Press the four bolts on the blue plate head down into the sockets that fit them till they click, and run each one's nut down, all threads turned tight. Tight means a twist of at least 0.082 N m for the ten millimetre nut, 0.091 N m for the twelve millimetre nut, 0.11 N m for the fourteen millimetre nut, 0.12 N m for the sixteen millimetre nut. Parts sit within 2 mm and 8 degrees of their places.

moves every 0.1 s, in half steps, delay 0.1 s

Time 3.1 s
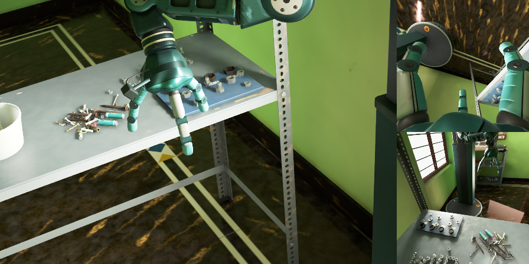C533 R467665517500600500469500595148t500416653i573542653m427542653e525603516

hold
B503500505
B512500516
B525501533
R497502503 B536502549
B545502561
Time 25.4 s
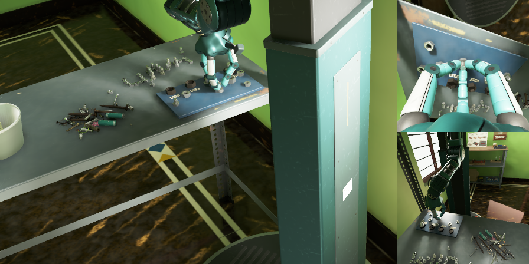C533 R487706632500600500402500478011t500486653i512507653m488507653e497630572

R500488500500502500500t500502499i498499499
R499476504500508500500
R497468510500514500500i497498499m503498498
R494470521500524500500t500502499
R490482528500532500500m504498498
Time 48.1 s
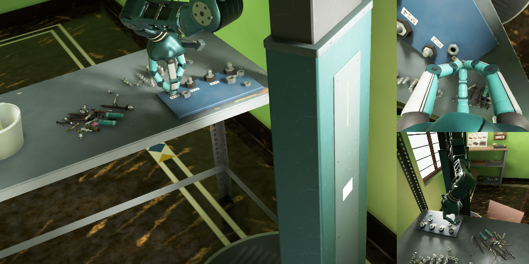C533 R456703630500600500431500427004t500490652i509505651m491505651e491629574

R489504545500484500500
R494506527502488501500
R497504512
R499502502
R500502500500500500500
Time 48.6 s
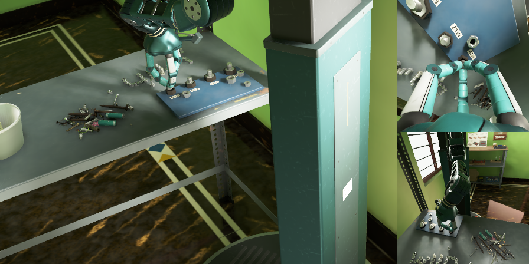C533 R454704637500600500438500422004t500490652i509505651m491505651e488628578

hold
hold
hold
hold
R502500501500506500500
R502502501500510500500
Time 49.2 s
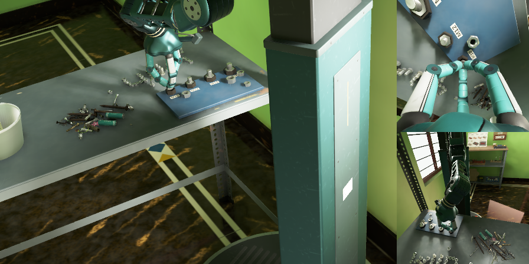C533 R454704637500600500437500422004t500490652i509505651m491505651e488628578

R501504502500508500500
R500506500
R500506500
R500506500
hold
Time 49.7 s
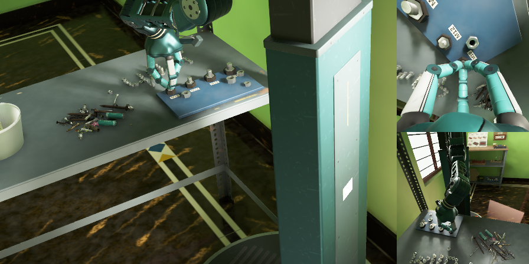C533 R454706637500600500434500425004t500490652i509505651m491505651e487628579

hold
hold
Rt500506497i493496496m507496496
Rt500501500i499500500m501500500
Rt500499500i501500500m499500500
Rt500498500i501501500m499501500
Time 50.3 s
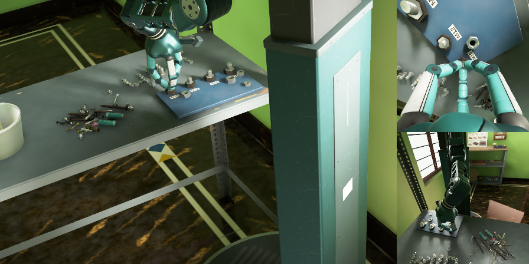C533 R455706637500600500434500425007t500489652i511506652m490506652e487628579

Rt500498499i502501499m498501499
Rt500497499i502501499m498501499
Rt500498500
Rt500498500m498501500
R498496499t500498501i501501501m498501501
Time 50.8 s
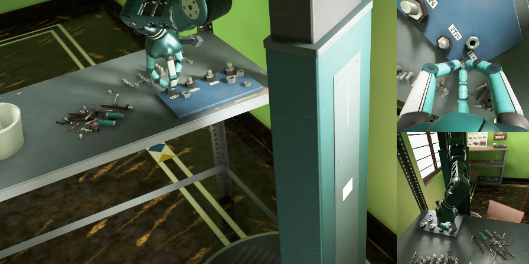C533 R455706637500600500434500425013t500485652i513507651m488507651e487628579

R498490499m498501501
R499486498t500500501
R501486498t500510495i488493493m512493493
R501490498t500502500i499499500m501499500
Rt500509495i489494494m511494494
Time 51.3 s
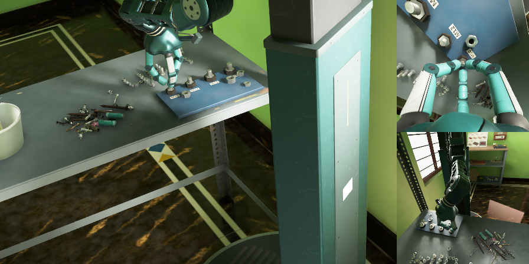C533 R454703637500600500434500425002t500490650i508504649m492504649e487628578

Rt500518489i479488484m521488484
Rt500500502i501501503m499501503
Rt500498504i503502504m497502504
hold
Rt500503501i498499501m502499501
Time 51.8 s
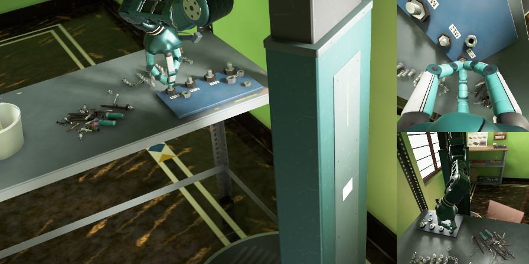C533 R454703637500600500434500425004t500490652i509505652m491505652e487628578

Rt500505500
Rt500505500i496498501m504498501
Rt500503499i496498499m504498499
R500504500t500505497i494497497m506497497
R500508500t500506497i494496496m506496496
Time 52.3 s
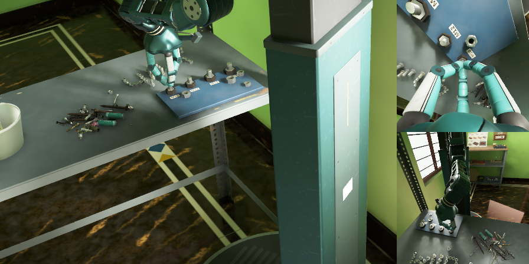C533 R454703637500600500434500425000t500492653i507504653m493504653e487628578

R500514500
R500518500
R501520498t500508496i491495495m508495495
R501524498
R501526496t500508497
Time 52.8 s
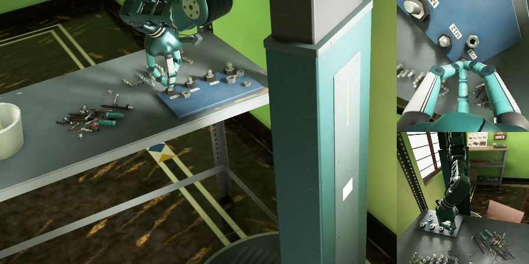C533 R454705637500600501434500425000t500494652i507504652m493504652e487628579

R501524498
hold
hold
R501516498
R501506498t500505498i493496497m506496497
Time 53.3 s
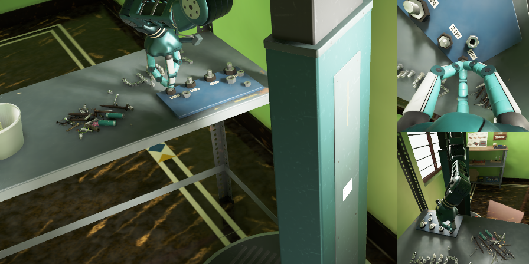C533 R454704637500600501434500425000t500494653i507504653m493504652e487628579

R501498498t500502499i498499499m502499499
R501492498t500499500i501500500m499500500
R501488498t500498500i501501500
R501488498t500493499i506503499m494503499
Rt500488499i510506499m490506499
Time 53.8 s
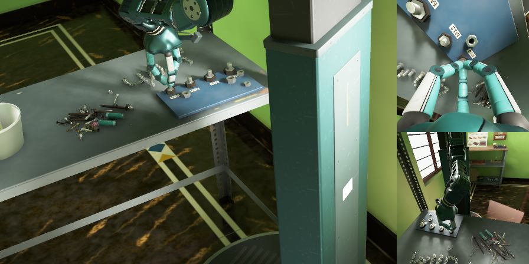C533 R454702637500600500434500425003t500491653i509505653m491505653e488628578

R500498500i508505500m491505500
hold
Rt500498500
Rt500498500i503501500m498501500
R500498500t500495500i505503500m495503500
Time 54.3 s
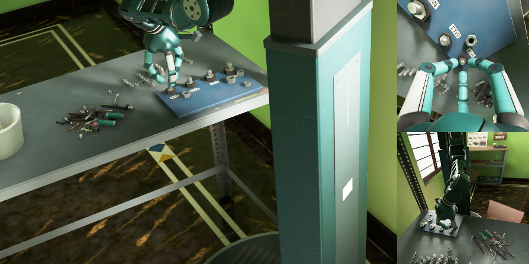C533 R454702637500600500434500425023t500480652i517510653m483510652e488628578

R502494501
R510492501500506500500m497502500
R522494502500512500500
R544496506500520500500
R564500510500524500500
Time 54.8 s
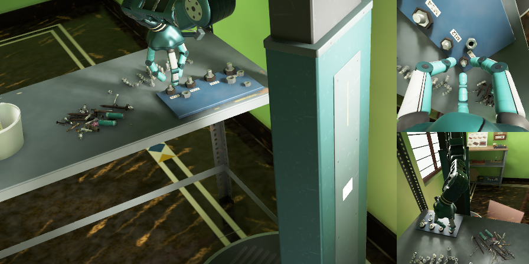C533 R459701638500600500428500430033t500475652i522512653m479512652e489629577

R582500513500528500500
R592500514500528500500
R596500515501528498500
R596502515501528498500
R587500514501528498500
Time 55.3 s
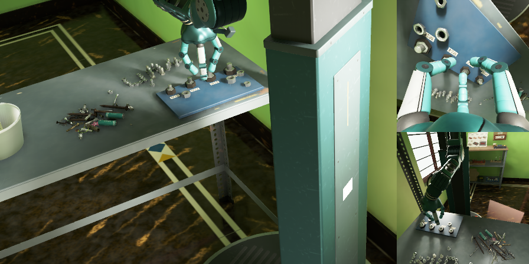C533 R482701641499600500413499450033t500475652i522512653m479512652e495629574

R576500511501526498500
R554500507501522498500
R532500503500516500500
R514500502
R504500501
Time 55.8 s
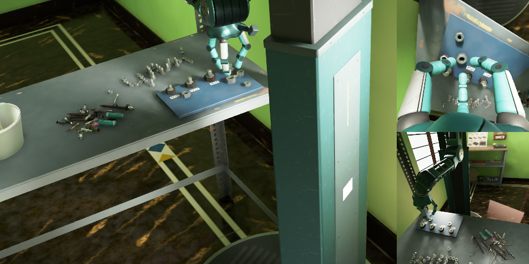C533 R495701643499600500406499466033t500475652i522512653m479512652e497629575

R500500500501500498500
hold
hold
R500506500
R500514500
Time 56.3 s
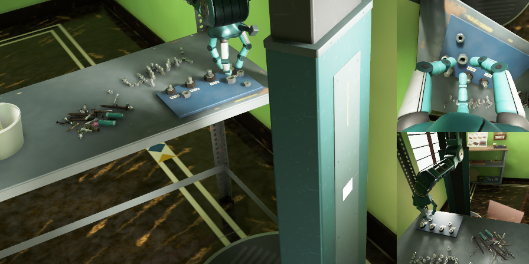C533 R495701643500600500406500466033t500475652i522512653m479512652e497629575

R499524502498502499500
R498532501
R498534501
R500530500
R500518500
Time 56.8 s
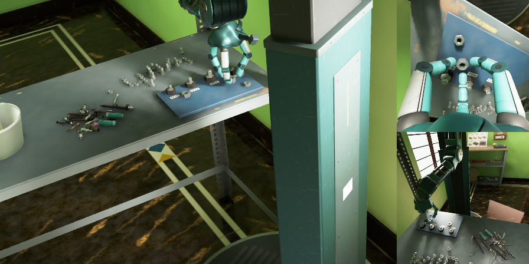C533 R495709643500600499406500467033t500475652i522512653m479512652e496629578

R500510500
hold
hold
Rt500503500i498499500m502499500
Rt500505500i496498500m504498500
hold
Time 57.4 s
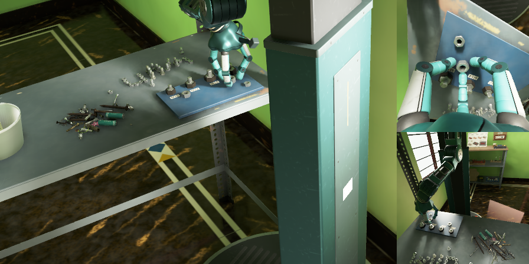C533 R495709644500600500406500467031t500476652i521512652m479512652e496629579

Rt500505500i496498500m504498500
Ri496498500m504498500
Rt500503499i496498499m504498499
Rt500505498i493496497m506496497
hold
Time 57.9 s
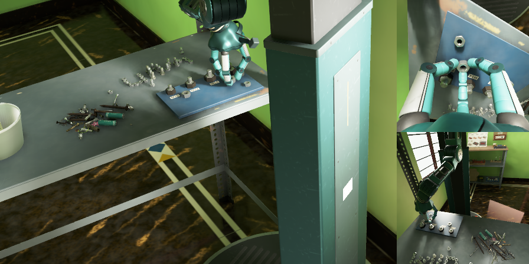C533 R495710644500600500406500467021t500482652i517510652m484509652e496629579

Rt500505498i493496497m506496497
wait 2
R498496499
R500486500
R500470506500494500500
R500460515500484500500
R500464529500474500500
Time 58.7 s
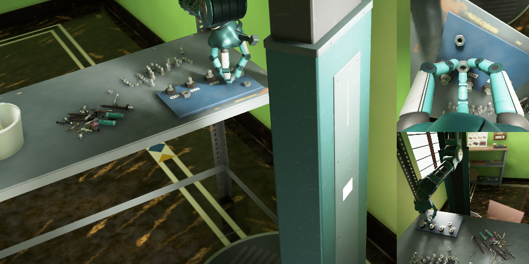C533 R495706644500600500407500464020t500482652i516509652m484509652e496629577

R501476540500466500500
R501488548502464501500
R501496548502464501500
R500502535500470500500
R500502521500472500500
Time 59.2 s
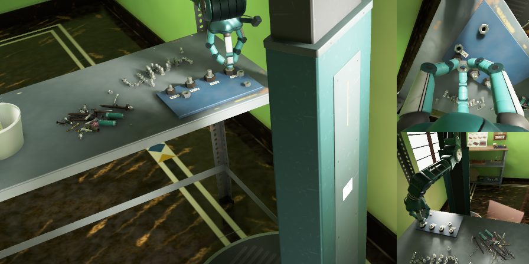C533 R495701655500600500422500438020t500482652i516509652m484509652e496628582

R500502508500450500500
R499502502500422500500
R501500498499414502500
R501498498502424501500
R502500501502454501500
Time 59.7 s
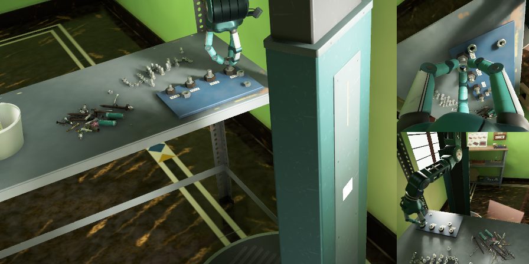C533 R495702657500600499467499406020t500482652i516509652m484509652e498629576

R502502501500482500500
R500500500500496500500
R500500500
hold
hold
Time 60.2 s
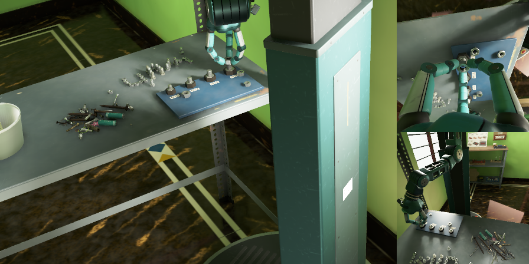C533 R495702657500600500481500402020t500482652i516509652m484509652e498629576

hold
R499500502
R499502502
R501504502
R502508501
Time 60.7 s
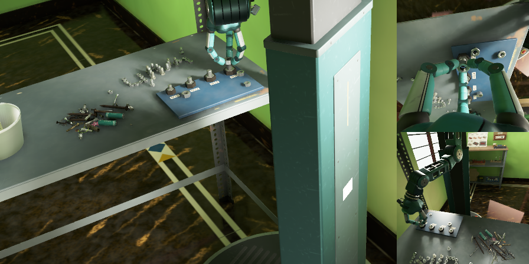C533 R495702657500600500481500402020t500482652i516509652m484509652e498629576

R500508500
R500506500500506500500
R498504499500536500500
R498502499500568500500
R500502500500594500500
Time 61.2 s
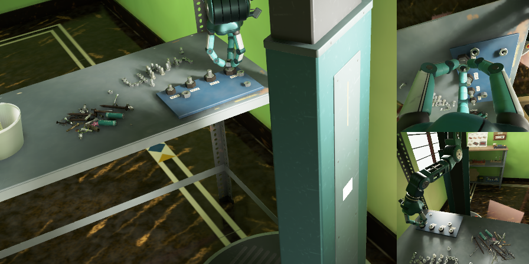C533 R495704657500600500458500409020t500482652i516509652m484509652e497629578

R500502500500608500500
R500502500501616498500
R500502500499618498500
R500502500498618499500
R499502502498616499500
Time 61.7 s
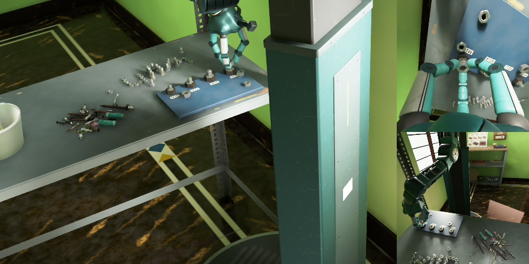C533 R495704657500600501401500487020t500482652i516509652m484509652e492625594

R500500500500618500500
R500500500500618500500
R499500502498616501500
R499500502498616501500
R499500502499618502500
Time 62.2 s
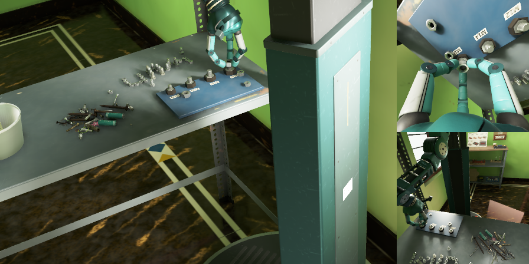C533 R495704657501600500439500579020t500482652i516509652m484509652e492615613

R499500502499618502500i494496497m505496498
R499500502499616502500
R499500502499618502500i494495497m505496498
R499500502501618502500t500505498i494496497m505496497
R500500500501618502500i494496497m505496497
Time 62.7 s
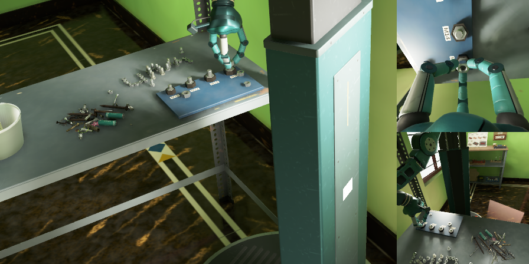C533 R495704657501600500537500593020t500482652i516509652m484509652e500614616

R500502500501618502500i494496497m505496497
R499502502502618501500i494495497m505496498
R501500502502618501500i494495497m505496498
R502500501502616501500i495495497m505495497
R502500501504616501500i495495497m505495497
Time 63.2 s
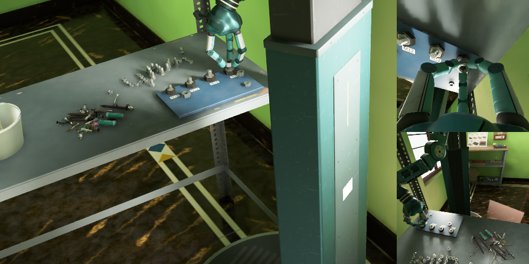C533 R495704657501600499599499515020t500482652i516509652m484509652e504623599

R500502500504618501500t500504498i496496498m504496498
R500500500504612501500t500502499i498498499m502498499
R500500500502600501500t500499500i501500500m499500500
R500500500502536501500t500499500
R500502500502460501500t500498500i502501500m498501500
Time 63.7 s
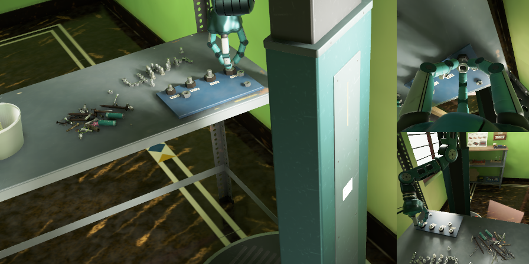C533 R495704657500600499579499439023t500480652i517510652m484510652e501628584

R501502502502410501500t500498500i502501500m498501500
R501500502500392500500t500495500i504502500m495503500
R499498502500384500500t500495500i504502500
R500498500499382502500t500496500m496502500
R500500500498384501500i502501500
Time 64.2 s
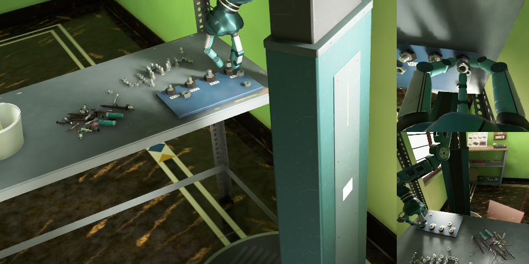C533 R495704657500600501596499527033t500474652i521512652m479512652e504622600

R500500500498384499500
R498500501500384500500
R498500501500384500500
R498498501498384499500
R498498499498384499500
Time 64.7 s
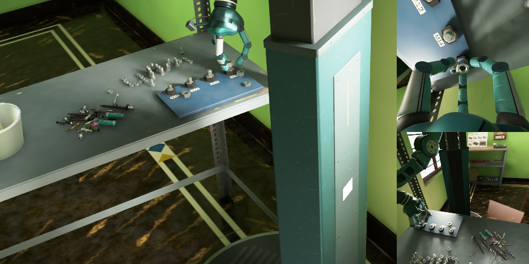C533 R495704657500600500526500597035t500474652i522513652m478513652e499613617

R500498500500384500500
R500500500500386500500
R500500500500384500500
R498500499500384500500
R499500498501384498500
